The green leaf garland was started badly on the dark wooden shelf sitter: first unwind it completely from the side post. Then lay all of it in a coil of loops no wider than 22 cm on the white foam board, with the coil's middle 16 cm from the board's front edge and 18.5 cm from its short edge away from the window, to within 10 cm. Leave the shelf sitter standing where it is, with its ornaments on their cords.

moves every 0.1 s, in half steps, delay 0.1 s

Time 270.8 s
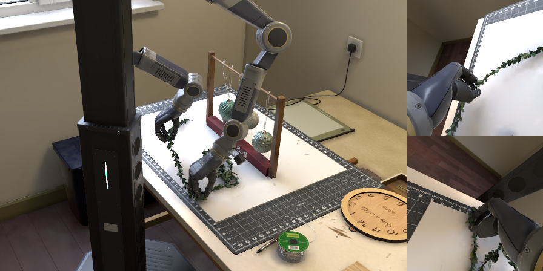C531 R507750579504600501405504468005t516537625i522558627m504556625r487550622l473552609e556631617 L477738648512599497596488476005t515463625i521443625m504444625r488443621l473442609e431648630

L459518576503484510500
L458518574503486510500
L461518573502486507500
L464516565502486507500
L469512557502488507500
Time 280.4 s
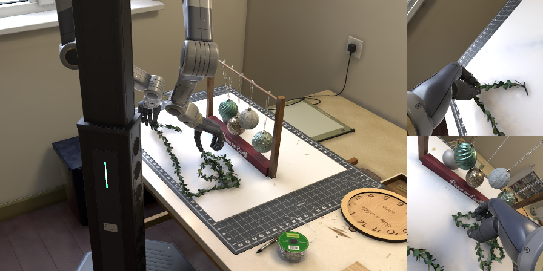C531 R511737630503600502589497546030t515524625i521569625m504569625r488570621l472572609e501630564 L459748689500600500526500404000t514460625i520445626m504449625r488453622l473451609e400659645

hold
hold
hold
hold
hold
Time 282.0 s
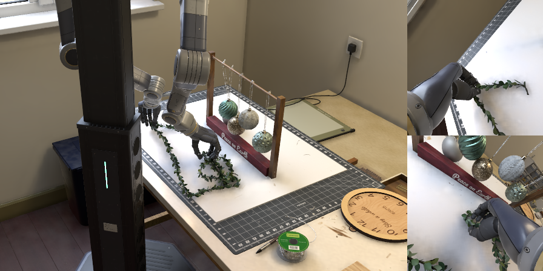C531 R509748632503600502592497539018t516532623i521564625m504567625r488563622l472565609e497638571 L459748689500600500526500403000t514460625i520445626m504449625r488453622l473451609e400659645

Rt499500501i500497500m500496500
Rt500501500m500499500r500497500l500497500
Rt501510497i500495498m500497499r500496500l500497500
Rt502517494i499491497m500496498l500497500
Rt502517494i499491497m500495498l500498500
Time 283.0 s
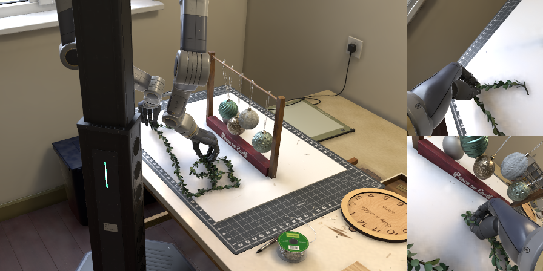C531 R509749632503600502592497539004t515540622i520558624m504560624r488557622l472559609e497639573 L459748689500600500526500403000t514460625i520445626m504449625r488453622l473451609e400659645

R498490499r500499500
R498492499m500497499l500499500
Rt501513495r500499500
hold
R500500500m500497499
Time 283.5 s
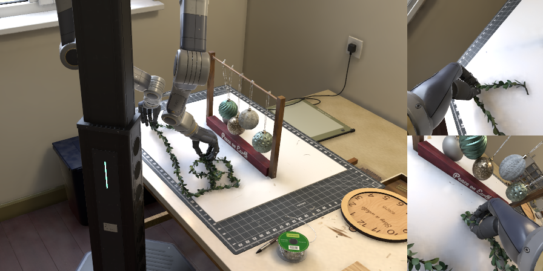C531 R508748632503600502592497539004t516540622i521558624m504559624r488555622l472557609e496638572 L459748689500600500526500403000t514460625i520445626m504449625r488453622l473451609e400659645

hold
Rm500496499
hold
Rt501514495
Ri500490497r500499500l500499500
hold
R485498494501490498500
R468494489501476498500t501515494i499489497m500496499r500499500l500499500e523492492 L497498501
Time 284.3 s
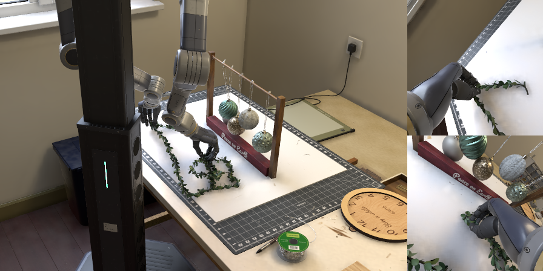C531 R508748632503600502592496540003t516540623i522558625m504558624r488554622l472556609e496638572 L459748689500600500526500403000t514460625i520445626m504449625r488453622l473451609e400659645

R459494484500470500500e530488490 L497498503
R456494481500468500500e528488489
R459494478500466500500t501516494i499489496m500496498r500499500l500499500e527488491 L499500502
R463494479500466500500e529488492 L499500502
R465494475500468500500m501495498r500499500l500499500e530490495 L499500504
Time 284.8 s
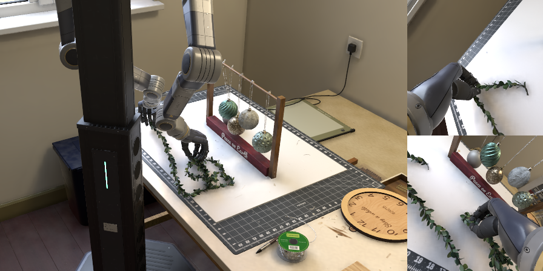C531 R497746627503600503576496565003t516540623i521557625m504558625r488553622l472555609e503636569 L459748689500600500526500403000t514460625i520445626m504449625r488453622l473451609e400659645

R467494474500468500500r500499500
R470494473500466500500l500499500 L497500503
R471496469499468502500i499488496
R481496477499478502500
R492498493500490500500
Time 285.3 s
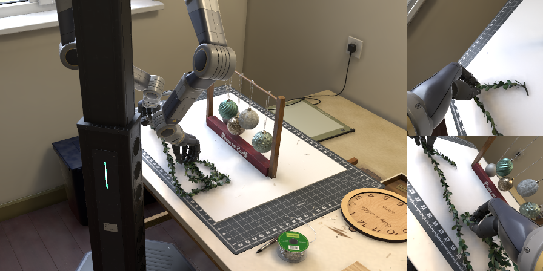C531 R490745620502600504554496584002t516540623i521557625m504557625r488552622l472554609e511633568 L459748690500600500526500403000t514460625i520445626m504449625r488453622l473451609e400659645

Rt501517493r500499500
hold
Rm500495498
hold
hold
Rl500499500
R499500502
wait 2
R491500486500486500500 L497498507
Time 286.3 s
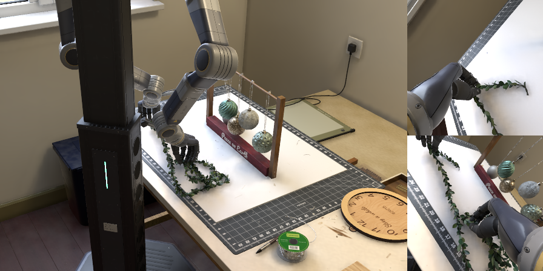C531 R489745620502600504551496586002t516540623i521557626m504557625r488551622l472553609e513632568 L459748690500600500526500403000t514460625i520445626m504449625r488453622l473451609e400659645

R481500471500472500500 L495498513
R482500465500468500500e535496510 L495500513
R484500464500466500500e536498512 L496500511
R488500465500466500500e534498511 L495500513
R490500466498468499500e532498511 L494500515
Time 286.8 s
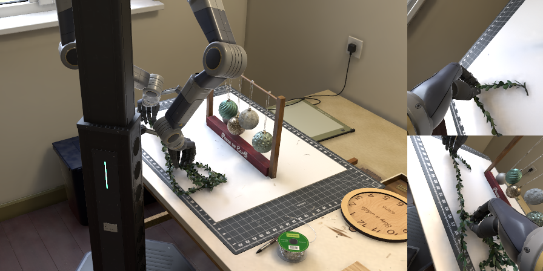C531 R485745613501600504529496596002t516540623i521557626m504557625r488551622l472553609e519632570 L458748693500600500526500403000t514460625i520445626m504449625r488453622l473451609e400659645

R492498465500468500500 L492500516
R495498464500466500500 L491500518
R499500465500466500500 L490500520
R502500467500468500500 L490500520
R505500465500468500500 L490500520
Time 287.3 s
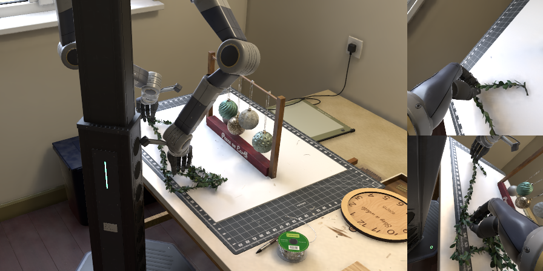C531 R484745604500600504501496600002t516540623i521557626m504557625r488551622l472553609e529631573 L457748697500600500526500403000t514460625i520445626m504449625r488453622l473451609e399659645

R507500466500468500500 L490498520
R511500468500468500500e533500526 L490498520
R512500470500470500500e530500527 L491500518
R507500483500480500500e518500516 L494500510
Re507500505
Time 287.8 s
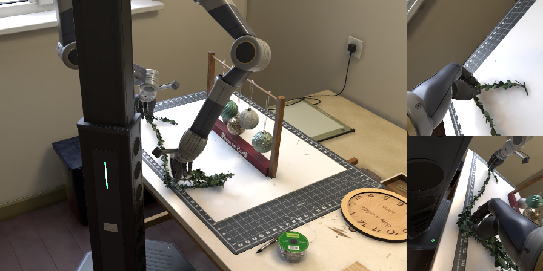C531 R486745594499600504467496594002t516540623i521557626m504557625r488551622l472553609e537630579 L454748703500600500526500403000t514460625i520445626m504449625r488453622l473451609e399659645

hold
hold
hold
hold
R499500514500516500500 L505500493
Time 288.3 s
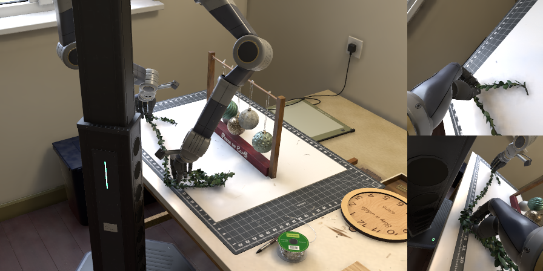C531 R487745593498600504464496593002t516540623i521557626m504557625r488551622l472553609e538630580 L454748703500600500526500403000t514460625i520445626m504449625r488453622l473451609e399659645

R501500530500532500500 L510500487
R502500533501536498500 L511500483
R505500532501536498500 L510500485
R505500530500536500500e476502484 L510500485
R507500531500536500500e477502487 L511500483
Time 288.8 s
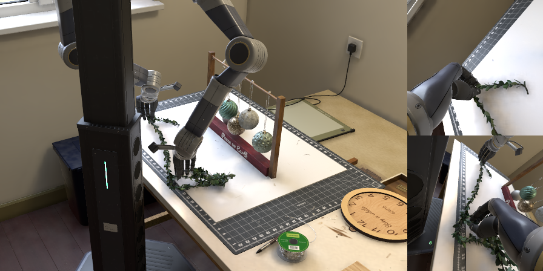C531 R488745600500600504489496599002t516540623i521557626m504557625r488551622l472553609e532630575 L456748700500600500526500403000t514460625i520445626m504449625r488453622l473451609e400659645

R509502532500536500500 L512500485
R512502529500534500500 L512500485
R513502527500534500500 L511500483
R514502525500534500500 L511500483
R516504526501534498500 L510498485
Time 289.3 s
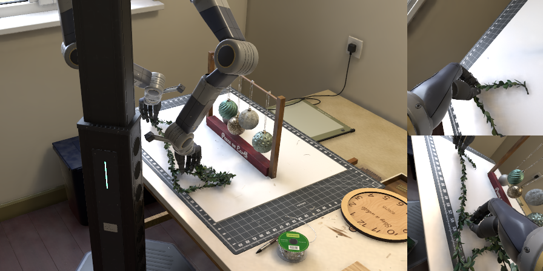C531 R491746608501600504523496597002t516540623i521557626m504557625r488551622l472553609e525630571 L460748696500600500526500403000t514460625i520445626m504449625r488453622l473451609e402659645

R518506524501534498500e472508495 L510498485
R520506525500532500500 L510500485
R519506523500530500500 L510500487
R512504513500520500500t501509496i500495497m500500499r500505501l500505501 L506500491e506500491
Rt500494500i500506499m500508500r500512500l499511501
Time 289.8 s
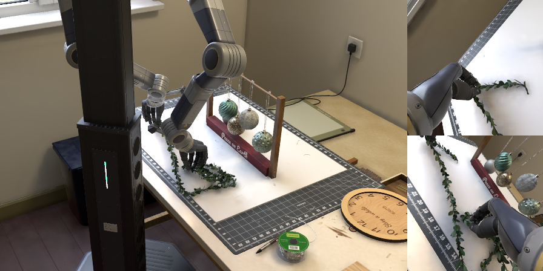C531 R496747614502600503550496587002t516540623i521557626m504557625r488551622l472553609e517632569 L463748692500600500526500403000t514460625i520445626m504449625r488453622l473451609e404659645

R500500500t499484501i500513500m500513501r500516500l501515500
Rt499481502i500514501m500513501l500512499
Rt499486501r500510500l501507499
Rt500494500i500504500m500503500r500506500l500507500
Rt500499500l500505500
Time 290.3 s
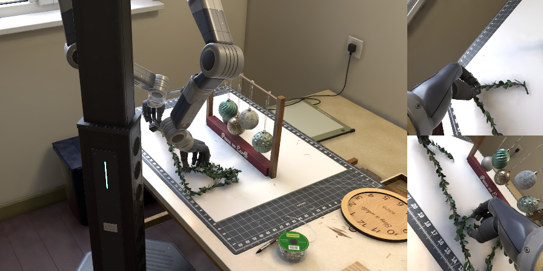C531 R497747616502600503555496583033t515523625i521571626m504571625r488568622l472569609e516632569 L463748691500600500526500403000t514460625i520445626m504449625r488453622l473451609e404659644

hold
hold
hold
hold
R498484499
R499468497
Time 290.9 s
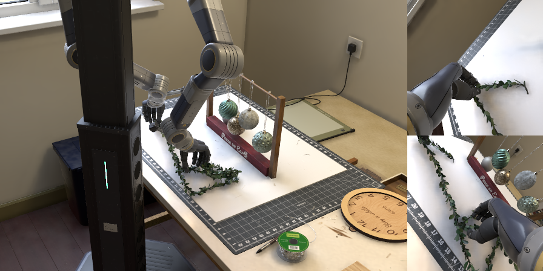C531 R497747616502600503555496584034t515522625i521572625m504572625r488572622l472574609e516632569 L463748691500600500526500403000t514460625i520445626m504449625r488453622l473451609e404659644

R501456496
R503446493e518458477
R510436485499502502500e524446473
R518432475497504501500e524436471
R528440462497506501500e528436477
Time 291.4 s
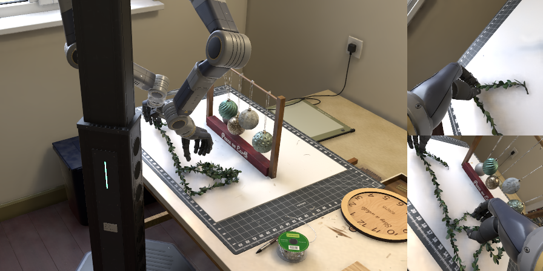C531 R499732613501600502556497583034t515522625i521572625m504572625r488572622l472574609e520621562 L463748691500600500526500403000t514460625i520445626m504449625r488453622l473451609e404659644

R534450453497506503500e552444495
R541458445497508501500e599470537
R549468436500508500500e620492571
R549480436500508500500e593502569
R541488445e556504550
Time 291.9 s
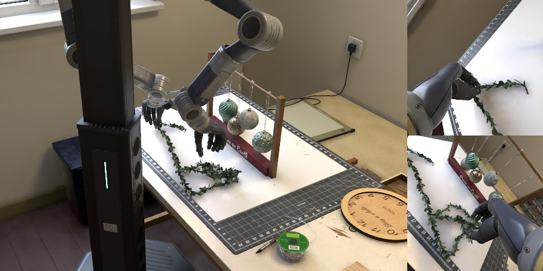C531 R511720597500600501561500579034t515522625i521572625m504572625r488572622l472574609e540610567 L463748691500600500526500403000t514460625i520445626m504449625r488453622l473451609e404659644

R523494464500504500500e528500526
R506498485e507502509
R497500497499500497500
hold
R499500502
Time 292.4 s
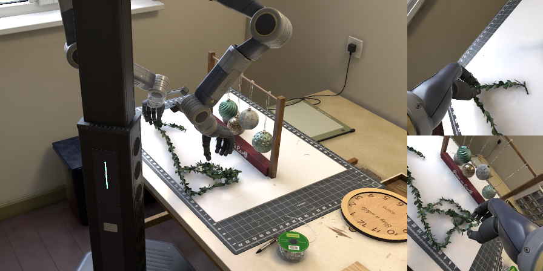C531 R515719591500600500563499577034t515522625i521572625m504572625r488572622l472574609e548610574 L463748691500600500526500403000t514460625i520445626m504449625r488453622l473451609e404659644

R499498502 L500498500
Re511508511 Le494510500
Re520520521 Le487520499
Re524526527 Le483528500
Re526530532 Le483532500
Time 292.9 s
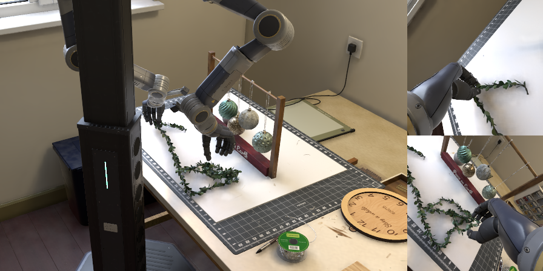C531 R515719591500600500563500578034t515522625i521572625m504572625r488572622l472574609e550612576 L463748691500600500526500403000t514460625i520445626m504449625r488453622l473451609e403661644

Re527534534 Le483536500
Re525538536 Le483538500
Re523540535 Le485540500
Re520538531 Le485540500
Re517536528 Le489536500
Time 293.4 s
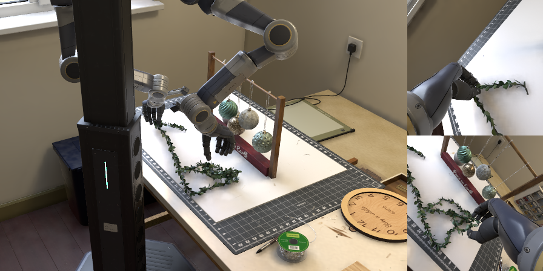C531 R515719591500600500563500578034t515522625i521572625m504572625r488572622l472574609e557622586 L463748691500600500526500403000t514460625i520445626m504449625r488453622l473451609e399671644

Re514532525 Le491532501
Re510528519 Le493526502
R498502499e507520514 Le496520500
Re503512508 L500502500
hold
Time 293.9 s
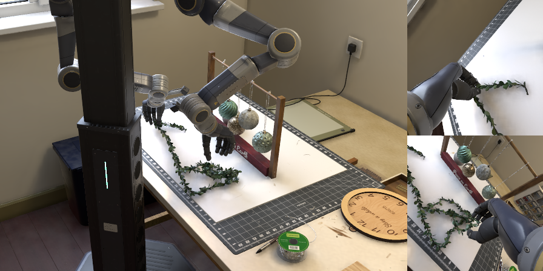C531 R515719591500600500563500578034t515522625i521572625m504572625r488572622l472574609e560630592 L463748691500600500526500403000t514460625i520445626m504449625r488453622l473451609e396679644

hold
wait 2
Rt501500500
Rt518509500i501514500m500506502r500501500
Rt541527492i502538495m500520503r499513502l499505500
Rt550547476i504556483m500553496r498534500l495516498
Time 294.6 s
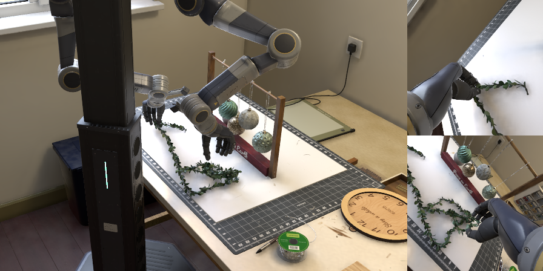C531 R515719591500600500563500578035t519523625i521574626m504573626r488572622l472574609e560631592 L463748691500600500526500403000t514460625i520445626m504449625r488453622l473451609e396679644

Rt535560460i504553475m500568481r496561484l490537487
Rt504558456m501557475r496553480l490540479
Ri502512490r498533481l494528482
Rt486520485i501507493m500512489r499512490
Rt493506496i501505495r499508492l499506494
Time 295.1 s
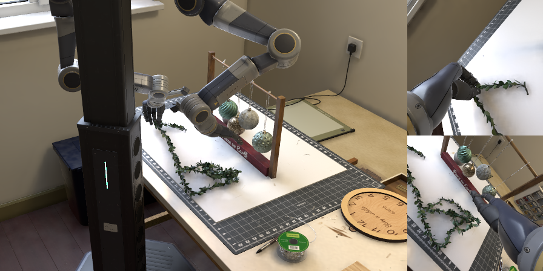C531 R515719591500600500563500578029t561600576i526638602m505650605r483638605l462618590e560631592 L463748691500600500526500403000t514460625i520445626m504449625r488453622l473451609e396679644

R496504500503500499500t496502500r499506494l498504496
R481524503512504492500e471542482
R467542508520506482500e440570461
R460552510524506477500e420572451
R458554509524508477500e413568455 L496498499
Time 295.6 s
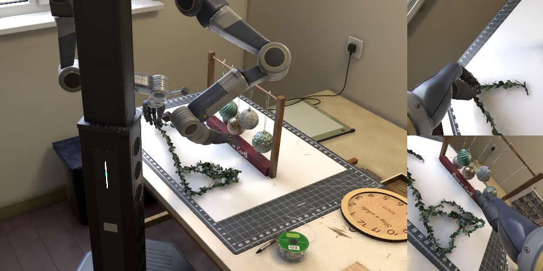C531 R512724593507599509565489576030t556603575i527643597m504653602r482645598l460623586e554639587 L463748691500600500526500403000t514460625i520445626m504449625r488453622l473451609e396679644

R459554512524508477500e404558455
R460554514524506477500e394544452
R463550511523506481500e394534458
R471542508517506483500e405528473
R483524504508504490500e446516489
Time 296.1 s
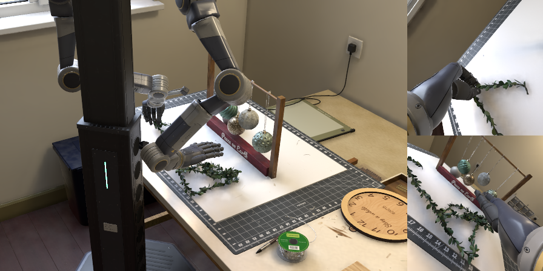C531 R501740597531590532563456564030t556604575i527643597m504653602r482645598l460623586e526654575 L463748691500600500526500403000t514460625i520445626m504449625r488453622l473451609e396679644

Re486504497
R500500500
hold
hold
R499504497
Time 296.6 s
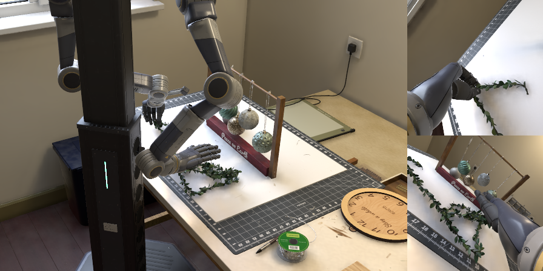C531 R500742598533588533563453562030t556604575i527643597m504653602r482645598l460623586e519656573 L463748691500600500526500403000t514460625i520445626m504449625r488453622l473451609e396680644

R496524488e471500491
R495546481e447508492
R495554485e446522507
R496554494
R498550499
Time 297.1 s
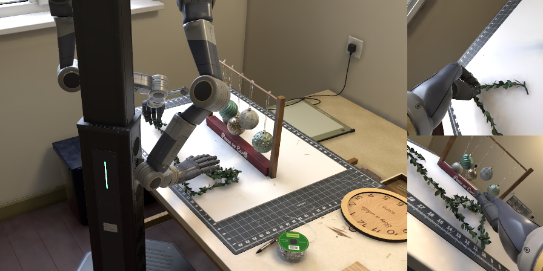C531 R500750595533588533563453562030t556604575i527643597m504653602r482645598l460623586e510658573 L463748691500600500526500403000t514460625i520445626m504449625r488453622l473451609e396679644

R500544500
R498536499
R498530499
R500522500
R499514502
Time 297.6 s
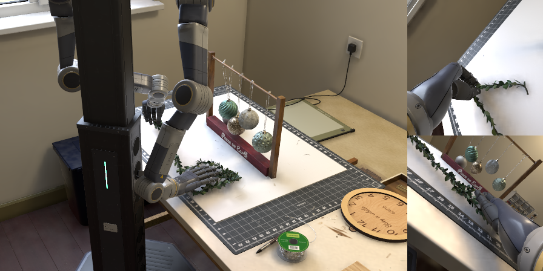C531 R500762594533588533563453562030t556604575i527643597m504653602r482645598l460623586e497664579 L463748691500600500526500403000t514460625i520445626m504449625r488453622l473451609e396679644

R498508499
R500500500
R500486500
R498470499
R498452499 L500500500
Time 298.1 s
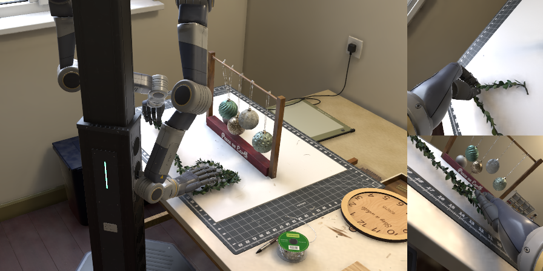C531 R500762595533588533563453562030t556604575i527643597m504653602r482645598l460623586e497665579 L463748691500600500526500403000t514460625i520445626m504449625r488453622l473451609e396679644

R500438500e567470473
R500434500e565470478
R500436500
R500448500
R499464502
